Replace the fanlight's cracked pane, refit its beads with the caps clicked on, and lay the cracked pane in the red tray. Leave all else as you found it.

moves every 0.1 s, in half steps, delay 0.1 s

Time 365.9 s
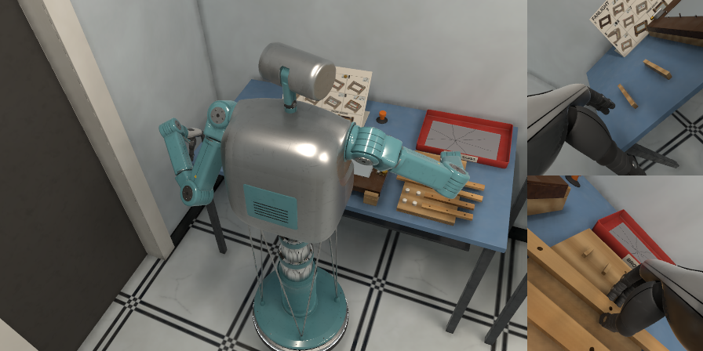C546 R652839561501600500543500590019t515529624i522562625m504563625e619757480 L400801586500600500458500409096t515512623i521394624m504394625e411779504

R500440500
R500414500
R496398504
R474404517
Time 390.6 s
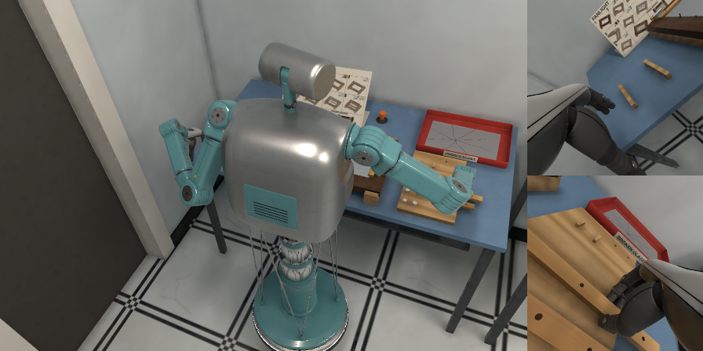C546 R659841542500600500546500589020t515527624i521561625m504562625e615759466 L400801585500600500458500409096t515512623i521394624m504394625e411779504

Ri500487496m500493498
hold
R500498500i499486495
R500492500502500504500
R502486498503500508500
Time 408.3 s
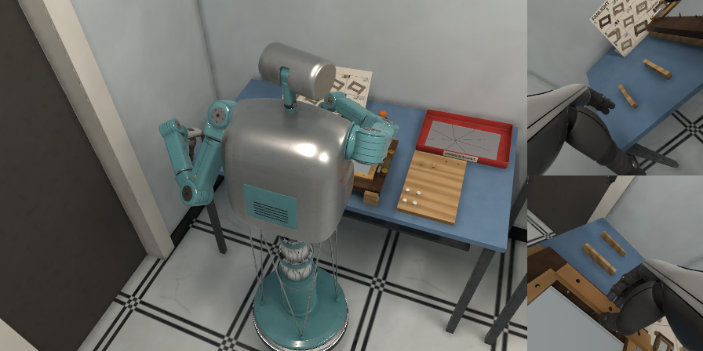C546 R519814612500600500409500542019t516529624i522563625m504564625e578758544 L400801585500600500458500409096t515512623i521394624m504394625e411779504

R496542502
R500522500
hold
hold
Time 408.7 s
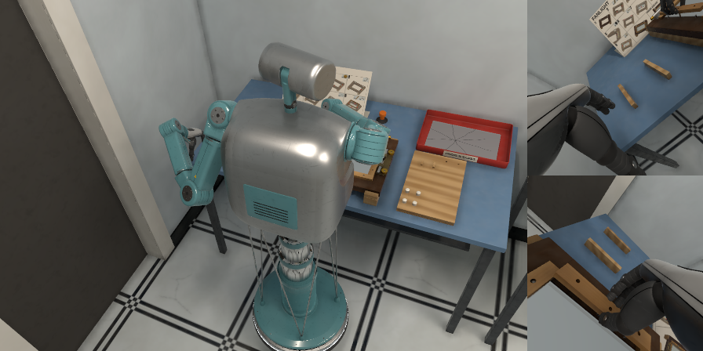C546 R517822613499600500409499542019t516529624i522563625m504564625e572761544 L400801585500600500458500409096t515512623i521394624m504394625e411779504

hold
hold
R502500500500502498500
R500502500
R500502498
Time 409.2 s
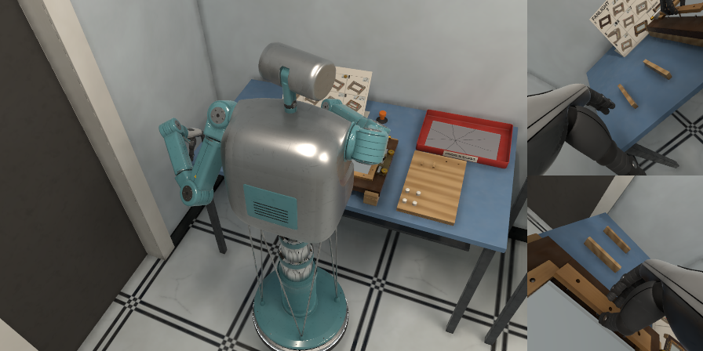C546 R517822614500600501410500543019t516529624i522563625m504564625e572761544 L400801586500600500458500409096t515512623i521394624m504394625e411779504

R498504498502500500500
R500506498
R500510500
R500512500
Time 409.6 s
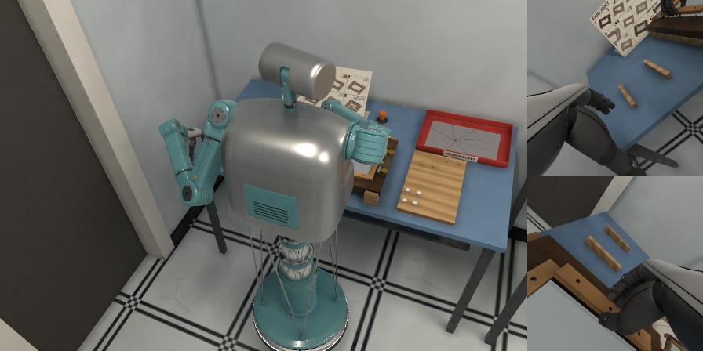C546 R517823613500600502410500543019t516529624i522563625m504564625e573761543 L400801585500600500458500409096t515512623i521394624m504394625e411779504

R500512500
R500512500
R500512500
R500512500
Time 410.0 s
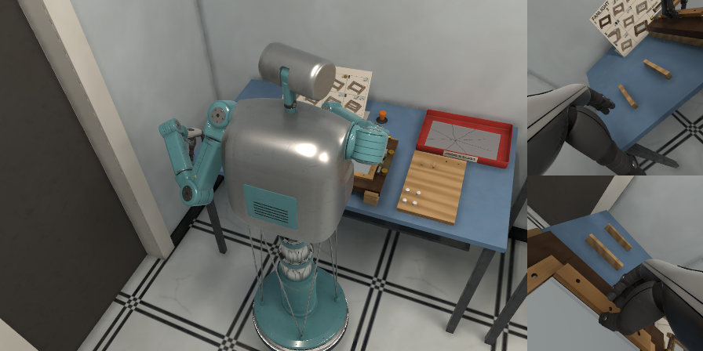C546 R517826613500600502410500543019t516529624i522563625m504564625e572762543 L400801585500600500458500409096t515512623i521394624m504394625e411779504

R500512500
R500512500e500496502
R500508500e502494504
hold
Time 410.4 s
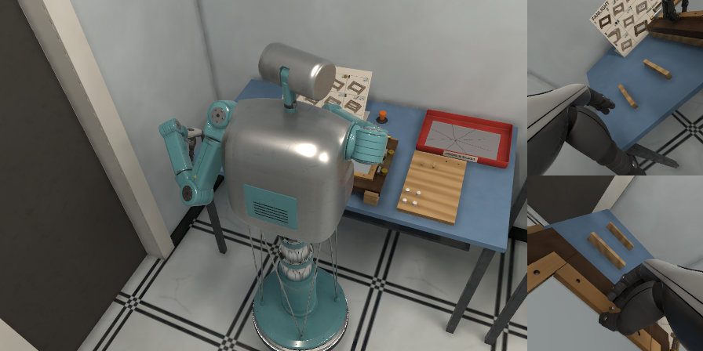C546 R517828613500600502410500543019t516529624i522563625m504564625e570762543 L400801585500600500458500409096t515512623i521394624m504394625e411779504

hold
Rt500512497i499493498m500496499
Rt500504499i500498499m500499499
Rt500499500i500501500m500501500
Rt500499500i500501500m500501500
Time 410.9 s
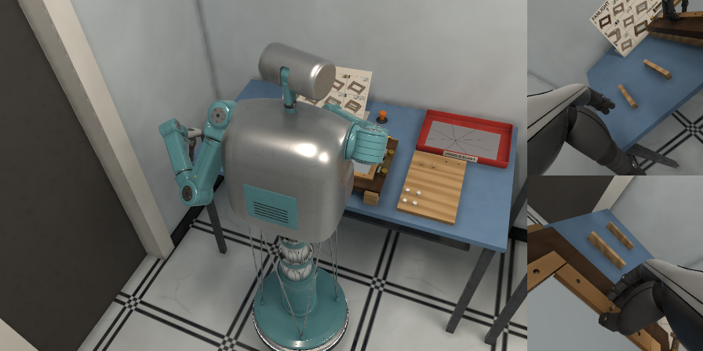C546 R517828613500600502410500543020t516528625i522564625m504564625e571762544 L400801585500600500458500409096t515512623i521394624m504394625e411779504

Rt500498500i500502500m500502500
Rt500498500i500502500m500503500
Rt500494500i500507500m500506500
Rt500494500i500507500m500506500
Rm500505500
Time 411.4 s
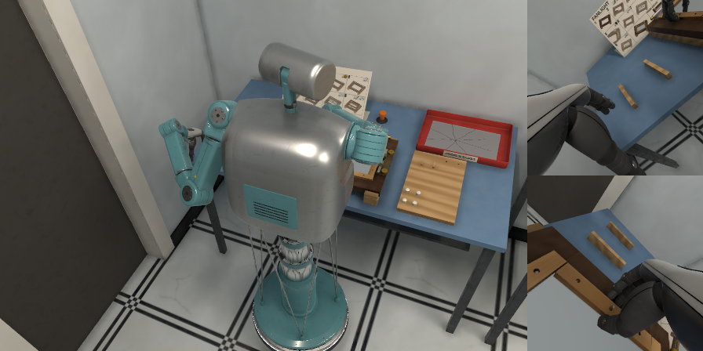C546 R517828613500600502410500543030t516524625i522569625m504569625e571762544 L400801586500600500458500409096t515512623i521394624m504394625e411779504

hold
hold
Ri499500500
R500496500
R500484500
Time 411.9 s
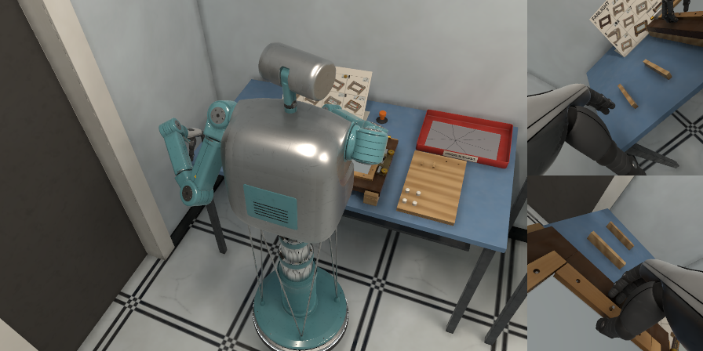C546 R517828613500600502410500543037t516521625i521572625m504573625e571762544 L400801586500600500458500409096t515512623i521394624m504394625e411779504

R500470500
R500464500
R500468500
R500482500
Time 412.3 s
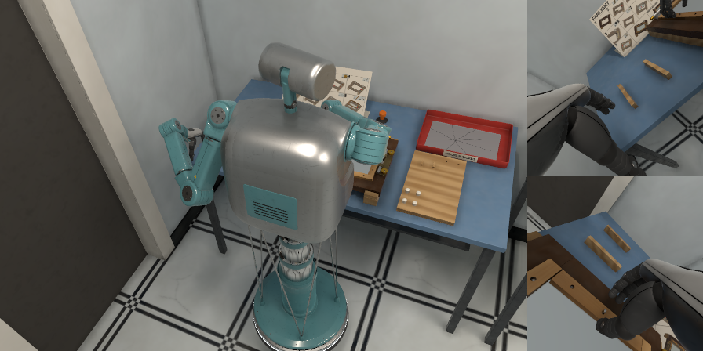C546 R517822613500600502410500543037t516521625i521572625m504573625e573760544 L400801585500600500458500409096t515512623i521394624m504394625e411779504

R500494500
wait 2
Ri500501500
Rt499496501i501506502m500502501
Rt499486502i501516502m500511502
Rt500475500i502526500m501523501
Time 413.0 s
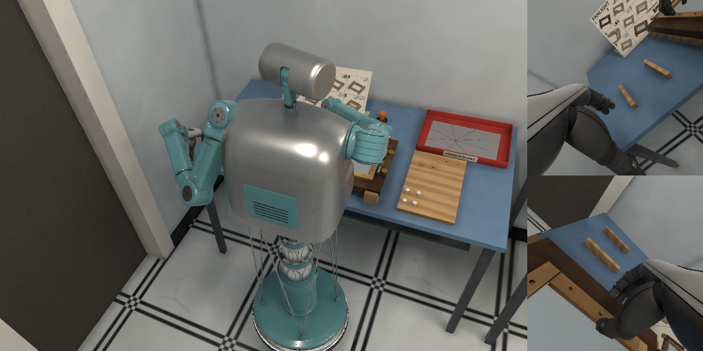C546 R517821613500600502410500543039t515520625i521574626m504573625e574760544 L400801585500600500458500409096t515512623i521394624m504394625e411779504

Rt501475498i502526497m502528499
Rt500480497m502522498
hold
hold
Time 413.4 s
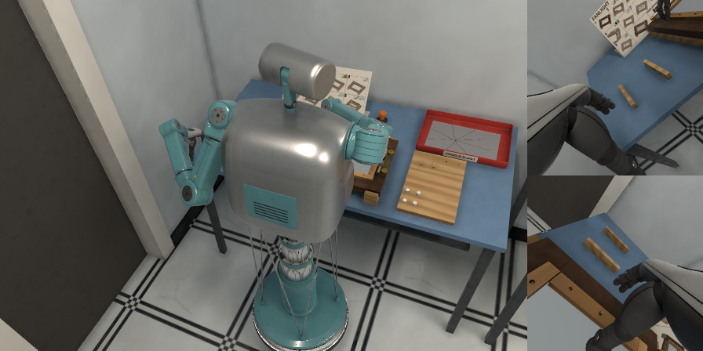C546 R517821613500600502410500543095t515493624i523604625m506602626e574760544 L400801585500600500458500409096t515512623i521394624m504394625e411779504

hold
hold
hold
R500486500500502500500
R502472498500504500500t500507501i500498500m500497500
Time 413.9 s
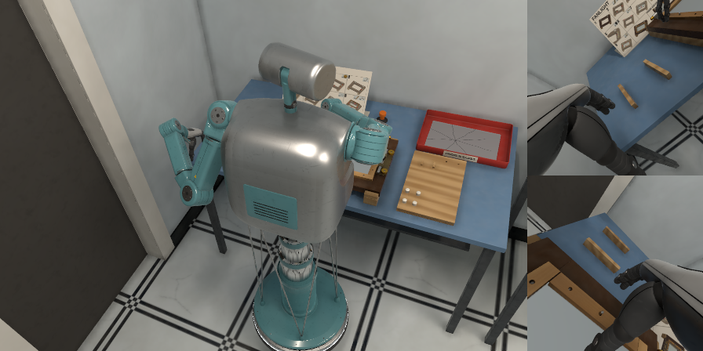C546 R517821613500600502410500543096t515488623i523605624m506606625e574760544 L400801586500600500458500409096t515512623i521394624m504394625e411779504

R517464490500514500500t500513501i500492501m500491500
R539468478500524500500t500516501i500488501m500488500
R566480461500532500500t500513500i500487500m500488500
R586494447500536500500t500513500i500488500m500488500
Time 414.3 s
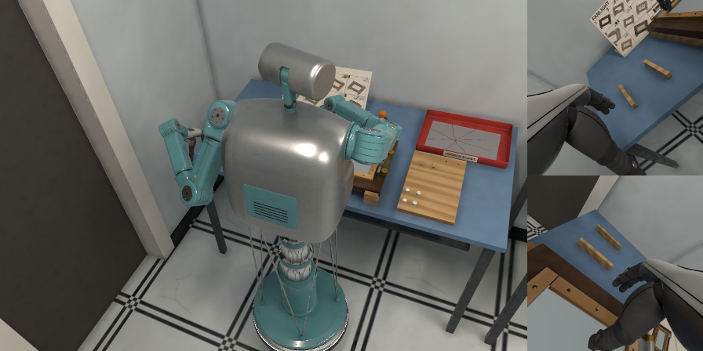C546 R522814610501600502416500554078t515502624i523595626m506596625e582759542 L400801586500600500458500409096t515512623i521394624m504394625e411779504

R597500440498538502500t500514500i501488500m500488500
R599500440498538502500t500515500i501488500m500488500e583504418
R599502442498538500500t500512500i500488500m500488500e575498415
R597502442500538500500t500509500i500488500m500488500e566496412
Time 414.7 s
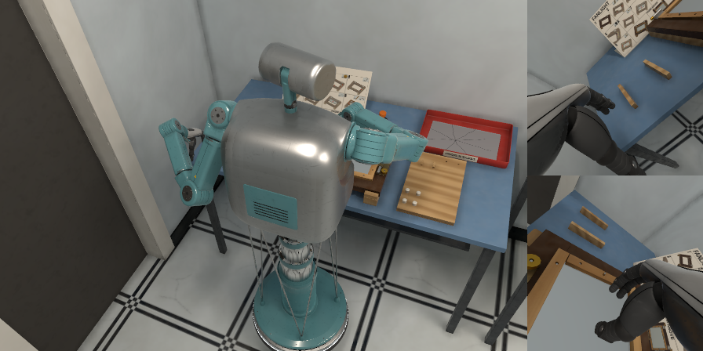C546 R542813598501600501433499575047t515518624i524580625m506581625e601761526 L400801585500600500458500409096t515512623i521394624m504394625e411779504

R597500440500540500500t500501500i500495500m500490500
R597500440498540500500t500502500i500495500m500495500
R599502440498538500500t501500500i500499500m501500500
R599502442498538502500t501506499i499496499m500498499
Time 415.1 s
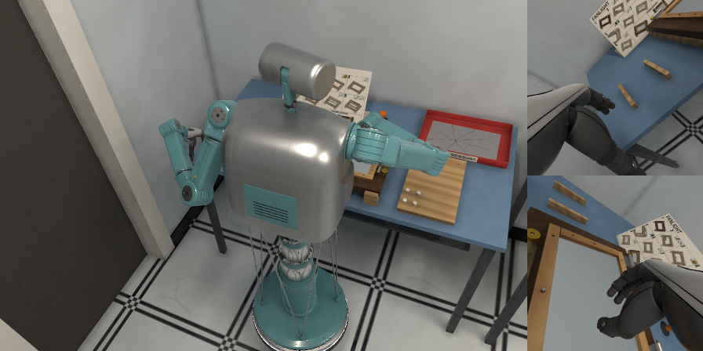C546 R562813586501600501457499590032t515523624i524571625m506570625e613759507 L400801585500600500458500409096t515512623i521394624m504394625e411779504

R597500442500538500500t500501500i500499500m500499500
R597500440500538500500t500505499i500497499m500496499
R597502440498538500500t500499500i500500501m500500501
R599502440498540500500t500503500i500499500m500499500
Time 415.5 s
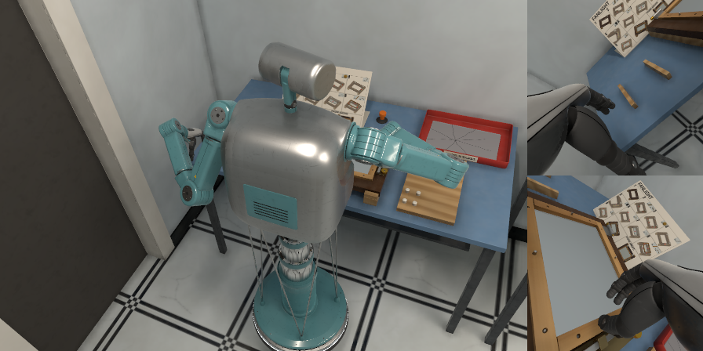C546 R583813573500600501483499599026t515527624i524568625m506568625e620754488 L400801585500600500458500409096t515512623i521394624m504394625e411779504

R599500442500540500500t500498501i500501501m500501501
R599500442500538500500
R599500440500538500500
R597500442498538500500
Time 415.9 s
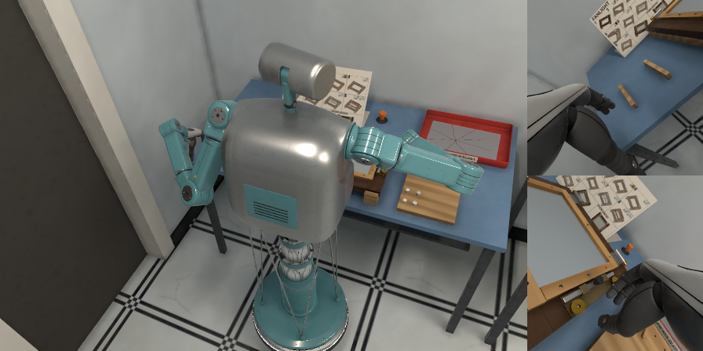C546 R603814561500600500512500599028t515526625i524569626m506569626e624745472 L400801585500600500458500409096t515512623i521394624m504394625e411779504

R590502445498540500500
R584506450500538500500
R567528459500528500500
R550550469500516500500
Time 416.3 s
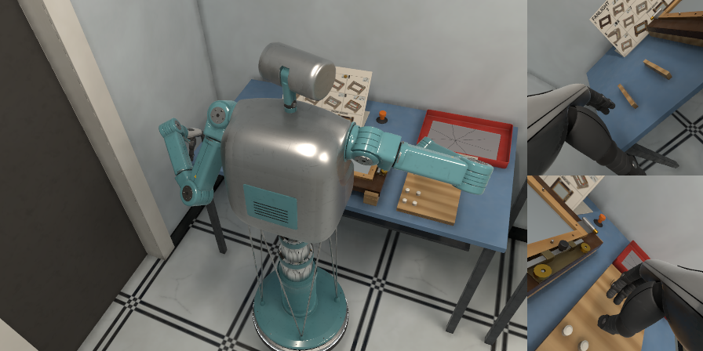C546 R622814550500600500538500593029t515525625i524569626m506569626e625735463 L400801585500600500458500409096t515512623i521394624m504394625e411779504

R526558483
R509552495
R500532500e499516510
hold
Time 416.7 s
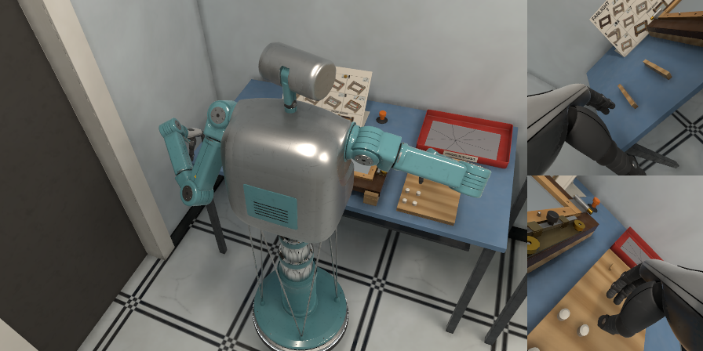C546 R627826547500600500542500591029t515525625i524569626m506569626e624738463 L400801585500600500458500409096t515512623i521394624m504394625e411779504

hold
hold
R495516487
R491536475498502500500
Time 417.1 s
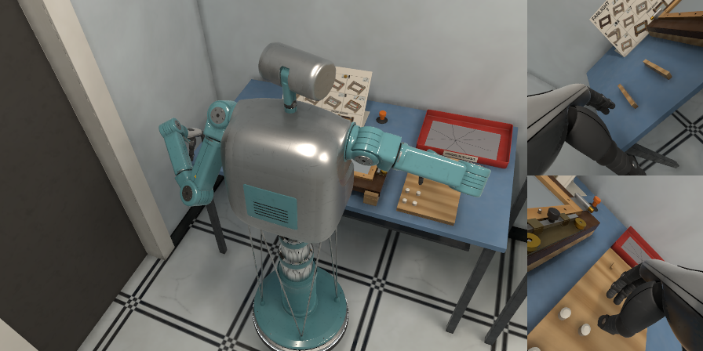C546 R627826546500600500542500591029t515525625i524569626m506569626e624738463 L400801585500600500458500409096t515512623i521394624m504394625e411779504

R489554473
R492560479
R495550487
R498536496
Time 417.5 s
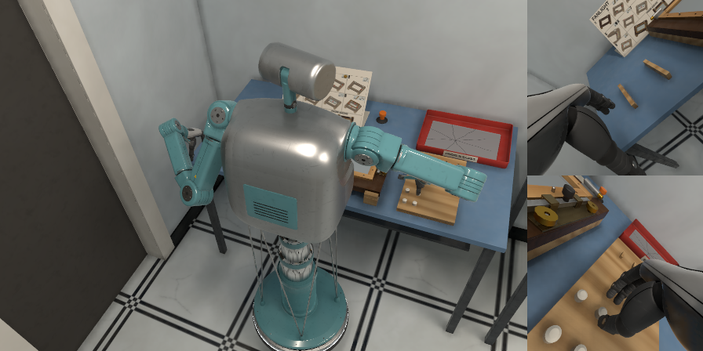C546 R625837541500600499543501590029t515525625i524569626m506569626e623743463 L400801585500600500458500409096t515512623i521394624m504394625e411779504

R500518500
R500506500
hold
Rt500504500i500495500m500496500
Rt500506500i500493500m500494500
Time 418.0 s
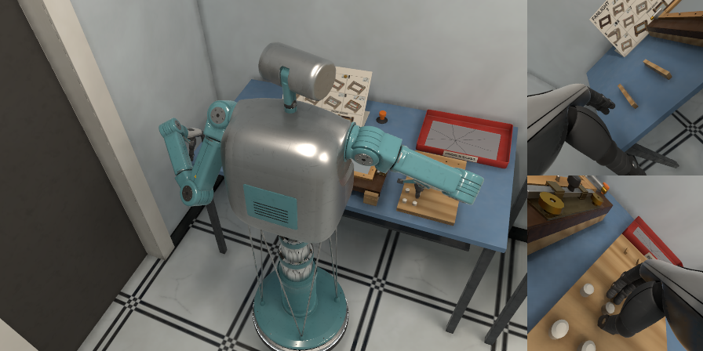C546 R625840541500600499543501590028t515525625i524569626m506569626e622746463 L400801585500600500458500409096t515512623i521394624m504394625e411779504

Rt500506500i500493500m500494500
Rt500505500i500493500m500494500
Rt500505500i500493500m500494500
Rt500505499i500493499m500494499
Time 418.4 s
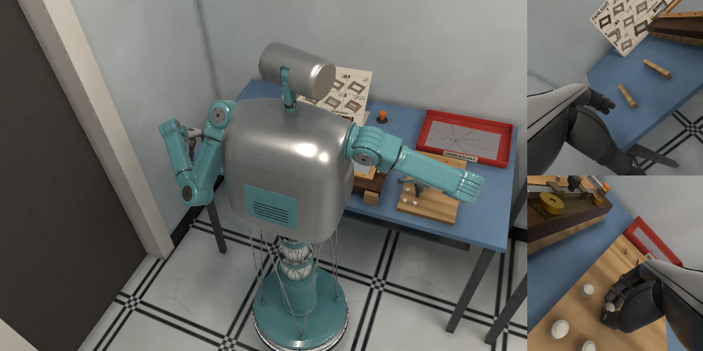C546 R624840541500600499543501590014t516532625i524560626m506561626e622746463 L400801585500600500458500409096t515512623i521394624m504394625e411779504

Rt500500499i500494499m500496499
Rt500505499i499497499m500498499
Rt501510497i499497498m500497498
Rt501514496i499496498m500496498
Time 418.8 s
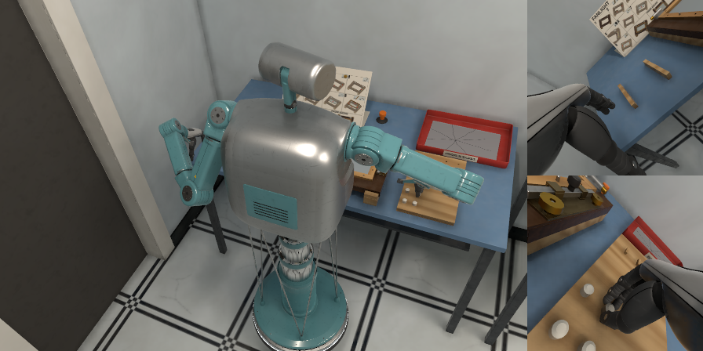C546 R624840541500600499543501590010t515532625i524556626m506559626e622746463 L400801585500600500458500409096t515512623i521394624m504394625e411779504

hold
Rt501511497i499494498m499495498
hold
hold
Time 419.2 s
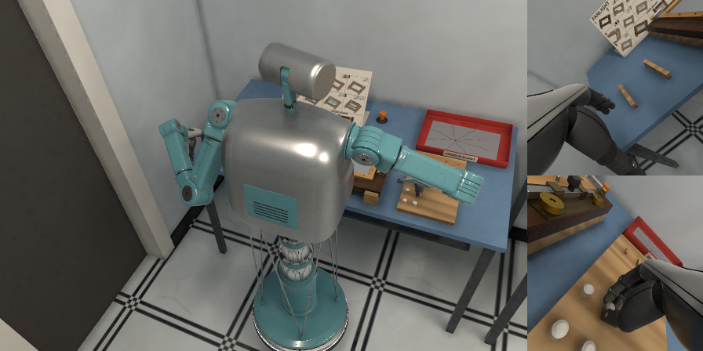C546 R624840541500600499543501590008t516534624i524557625m506559626e622746463 L400801585500600500458500409096t515512623i521394624m504394625e411779504

R500484500
R500464502
R498436504
R491420513
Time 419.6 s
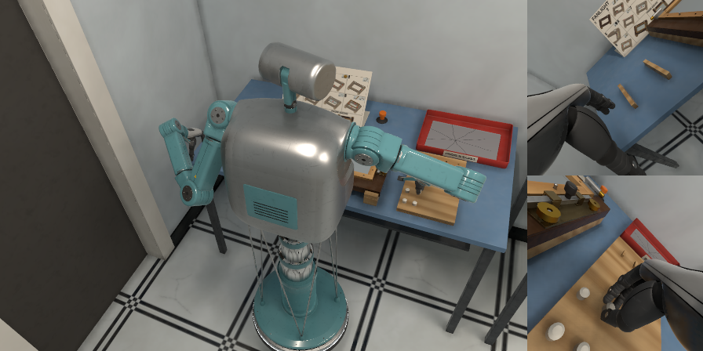C546 R624835541500600499543501590008t516534624i525557625m506559626e622744463 L400801585500600500458500409096t515512623i521394624m504394625e411779504

R468428537
R441450562
R428464577
R427468581
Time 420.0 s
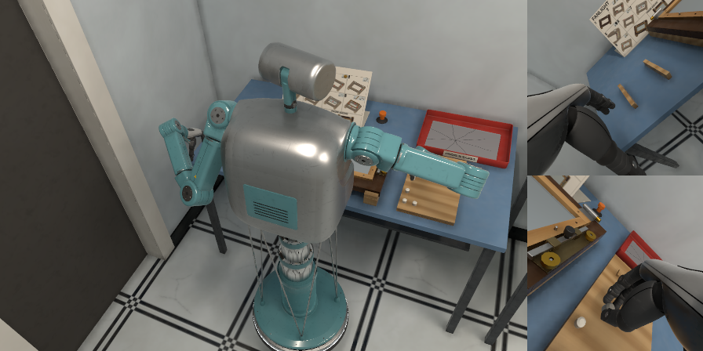C546 R616822550500600499543501590008t516535624i525557625m506559625e624740464 L400801585500600500458500409096t515512623i521394624m504394625e411779504

R425470581
R425472579e484558575
R425472581e479552582
R427476579
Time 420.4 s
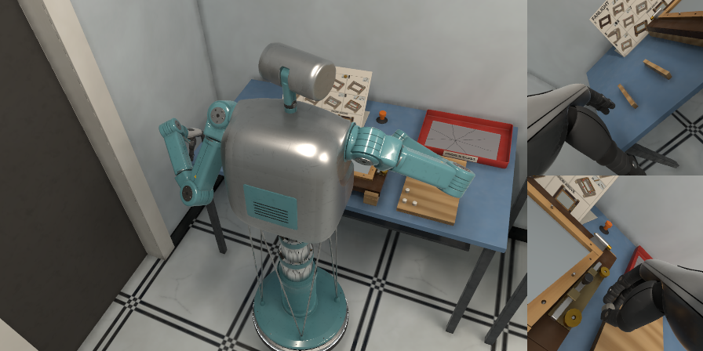C546 R601816567500600499543501590008t516535624i525557625m506559625e621753477 L400801585500600500458500409096t515512623i521394624m504394625e411779504

R437496568502498500500
R450520553
R473538529
R491542511
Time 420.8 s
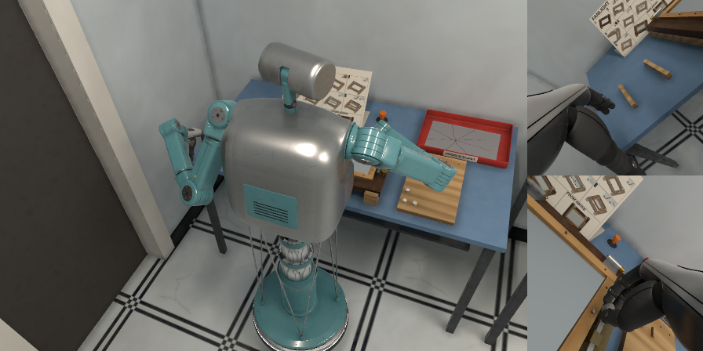C546 R589817580500600500542500591008t516535624i525557625m506559625e615763492 L400801586500600500458500409096t515512623i521394624m504394625e411779504

R500530500
hold
hold
hold
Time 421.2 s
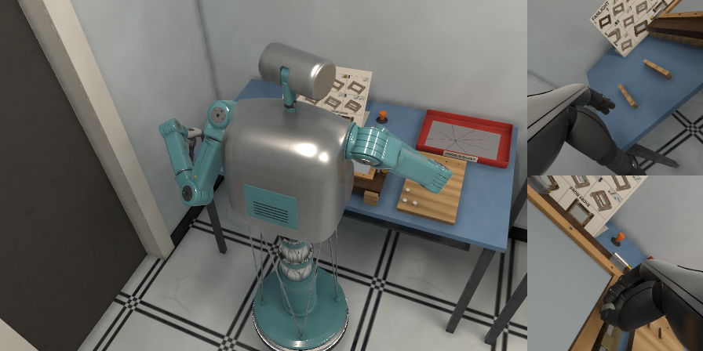C546 R588822581500600500542500591008t516535624i525557625m506559625e612766493 L400801586500600500458500409096t515512623i521394624m504394625e411779504

R498502500
R498506500
R498510500t500510497i498494498m501494497
R498512500
R498512500
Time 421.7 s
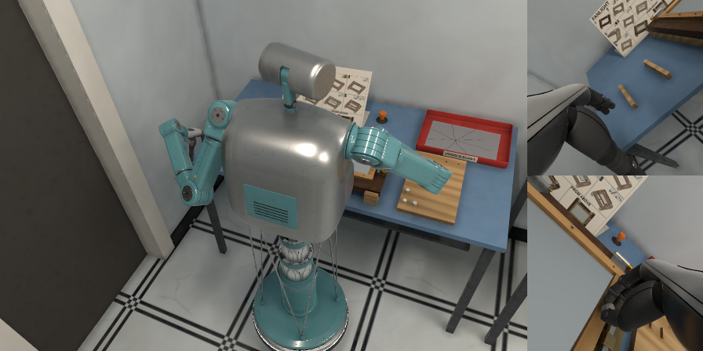C546 R588823581500600500542500591008t516535624i524557625m506559625e612766493 L400801586500600500458500409096t515512623i521394624m504394625e411779504

R500508498
hold
hold
hold
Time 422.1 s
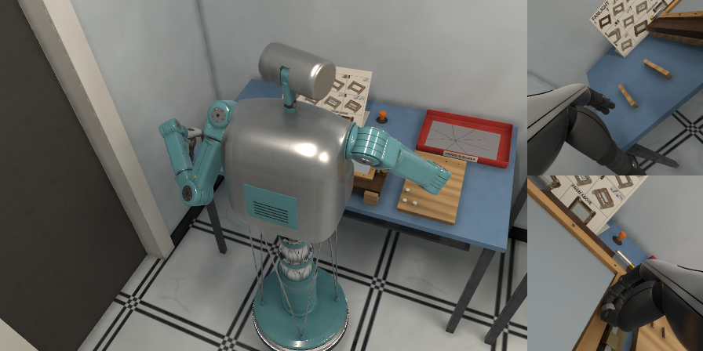C546 R588824580500600500542500591008t515535624i524557625m507559625e611767493 L400801586500600500458500409096t515512623i521394624m504394625e411779504

hold
hold
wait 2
R500502498t501513496i498493498m499493497
R500504498t502521492i497489496m499489495
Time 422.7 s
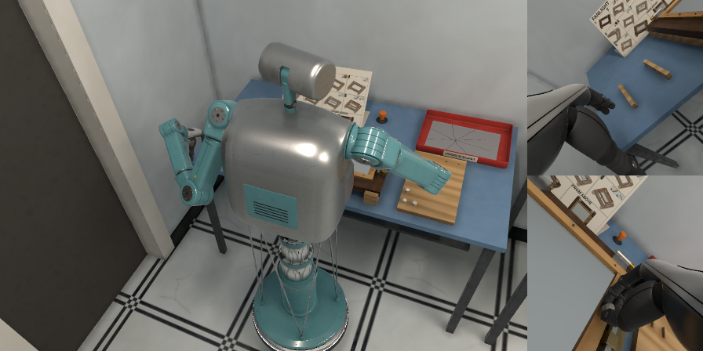C546 R588824580500600500542500591008t515535624i524557625m507559625e611767493 L400801586500600500458500409096t515512623i521394624m504394625e411779504

R500508498t503525490i497487495m499487494
R500514500
R500516498498502500500
R500518498
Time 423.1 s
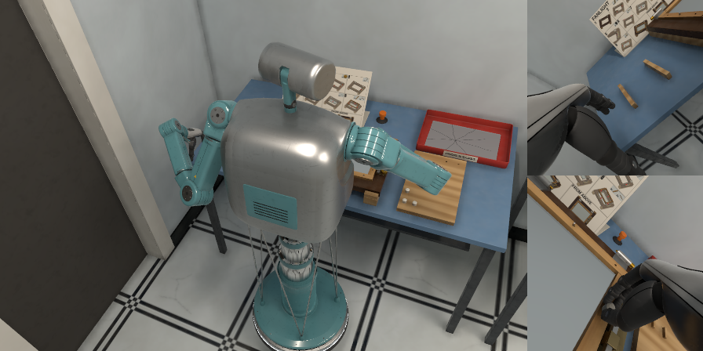C546 R588825581500600501542499591007t516535624i524556625m507559625e611767493 L400801585500600500458500409096t515512623i521394624m504394625e411779504

hold
hold
R500508496
R500502496
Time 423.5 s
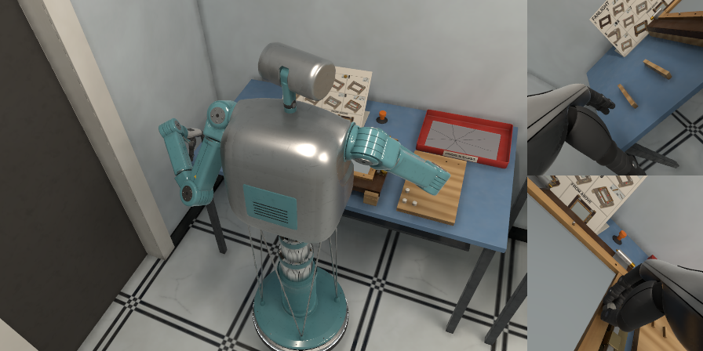C546 R588825581500600500543499590007t516535624i524555625m507558625e611767493 L400801585500600500458500409096t515512623i521394624m504394625e411779504

R500502498
R500502498
R500502498500500500500
hold
hold
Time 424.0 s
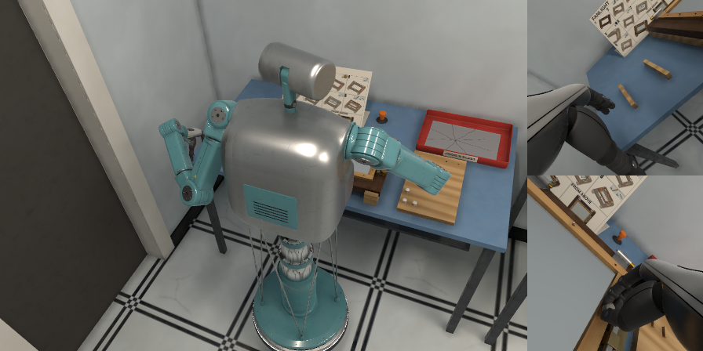C546 R588825581500600500542500591007t516535624i524555625m507558625e611767493 L400801586500600500458500409096t515512623i521394624m504394625e411779504

Rt501513496i499494498m499494498
Rt500499500i500499500m500499500
Ri500501500m500501500
Rt500498500i499502500m501502500
R500504498t500499500i499502500m500502500
Rt500498500i500502500m500503500
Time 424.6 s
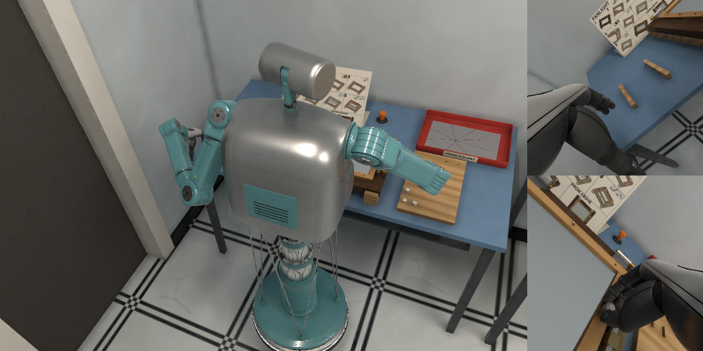C546 R588825580500600500543500591012t516533625i524558626m507561625e611767493 L400801586500600500458500409096t515512623i521394624m504394625e411779504

Rt500493500i500510499m500509500
Rt500492500i500512499m500510500
Rt500494500m500506500
Ri500503500m500501500
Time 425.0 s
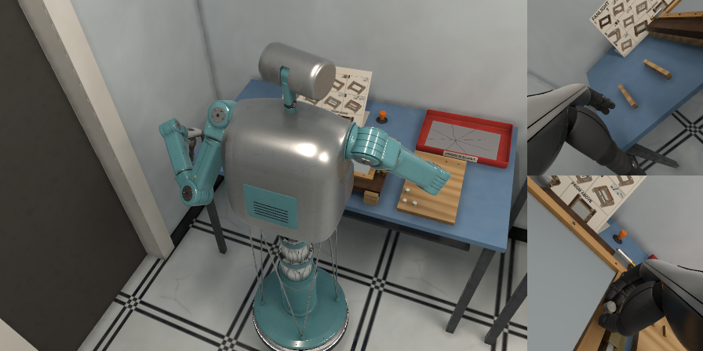C546 R588825580500600500543500590028t515526625i524568625m507570625e611767493 L400801585500600500458500409096t515512623i521394624m504394625e411779504

hold
hold
R500492500m500499500
R500478500
R504460496e518480502
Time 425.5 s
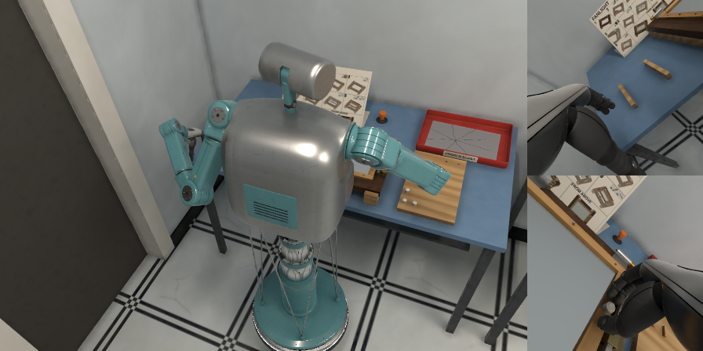C546 R588824580500600500543500590029t515525625i524569625m507569625e611767493 L400801586500600500458500409096t515512623i521394624m504394625e411779504

R509442489
R524444466
R545468436
R560492412
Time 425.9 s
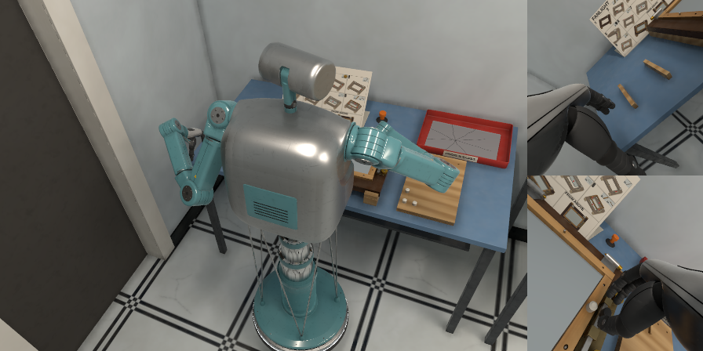C546 R591814575500600500543500591029t515524625i524569625m507569625e616762490 L400801586500600500458500409096t515512623i521394624m504394625e411779504

R564500406
R564500406
R564500408
R564502406
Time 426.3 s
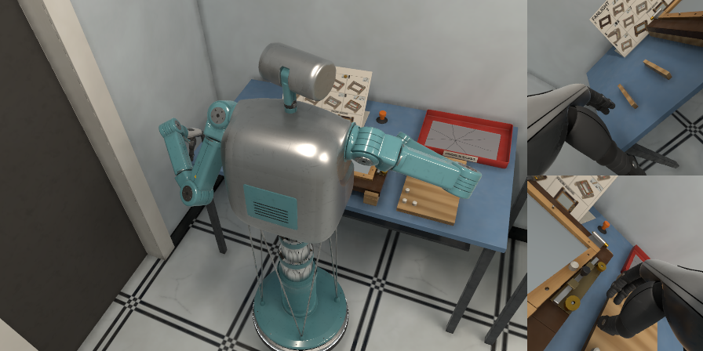C546 R605814556500600500543500591029t515524625i524569625m507569625e623748471 L400801586500600500458500409096t515512623i521394624m504394625e411779504

R564500408
R559516416
R550542429
R533558451
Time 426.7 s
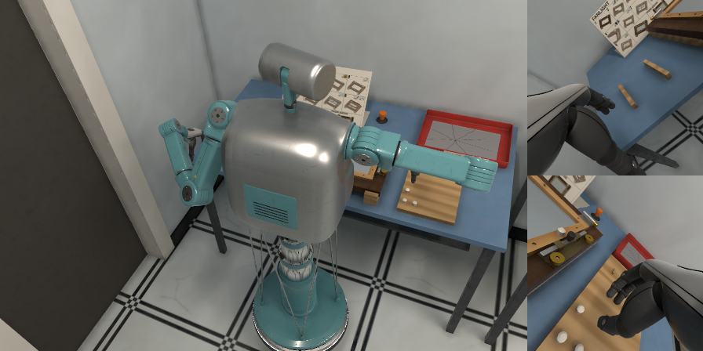C546 R617816538500600500542500591029t515524625i524569625m507569625e625728458 L400801585500600500458500409096t515512623i521394624m504394625e411779504

R515558475
R503542494
hold
hold
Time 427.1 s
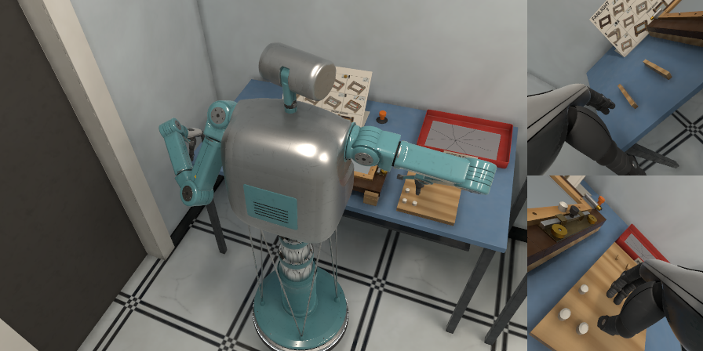C546 R620826533500600500542500591029t515524625i524569625m507569625e624730458 L400801585500600500458500409096t515512623i521394624m504394625e411779504

R500500500
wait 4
R500500502
hold
hold
hold
R493516487
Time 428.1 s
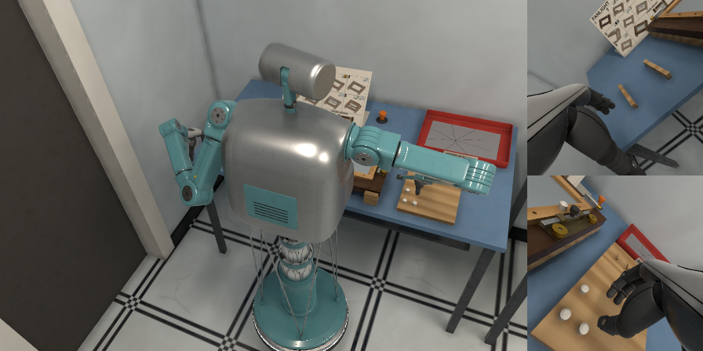C546 R620826534500600500543500590029t515524625i524569625m507569625e624730458 L400801586500600500458500409096t515512623i521394624m504394625e411779504

R486534476
R485552474
R488560481500498500500
R493552489
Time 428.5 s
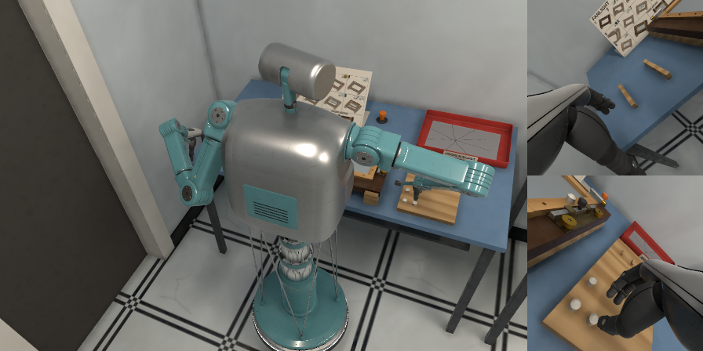C546 R618832530500600500543500590029t515524625i524569625m507569625e623734457 L400801585500600500458500409096t515512623i521394624m504394625e411779504

R498536496
R500518498
hold
R500500500
